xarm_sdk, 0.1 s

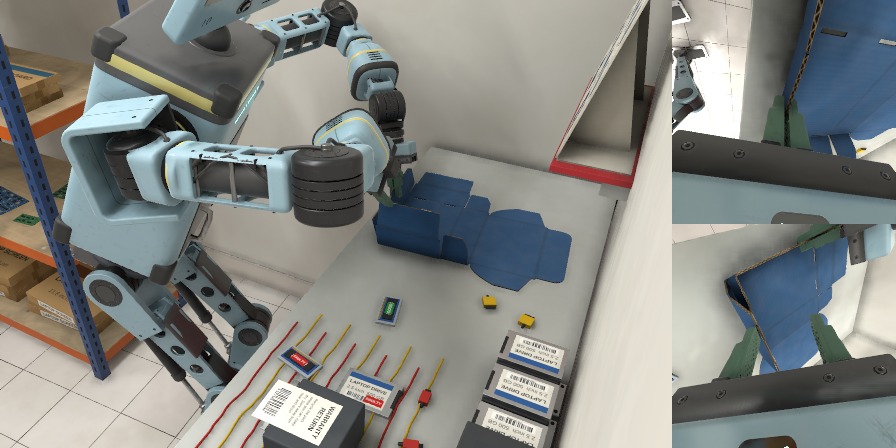R 445 44 160, 36 50 -79, 22 77 59, 60. L 450 207 47, 17 -35 -92, 93 -27 27, 3. Base. Camera 477 -1034 806, -11 82 -57, 99 14 -1
right.set_servo_cartesian([444.8, 44.0, 160.2, 143.0, 9.5, 156.9])
right.set_gripper_position(463)
left.set_servo_cartesian([449.9, 207.1, 46.9, 163.9, 16.0, 69.4])
left.set_gripper_position(20)
base.move(0.0, 0.0, 0.0)

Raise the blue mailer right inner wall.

right.set_servo_cartesian([443.9, 30.5, 171.8, 148.5, 11.2, 161.9])
right.set_gripper_position(154)
left.set_servo_cartesian([449.0, 205.3, 39.0, 164.6, 16.1, 69.5])
left.set_gripper_position(306)
base.move(0.0, -0.1, 0.0)
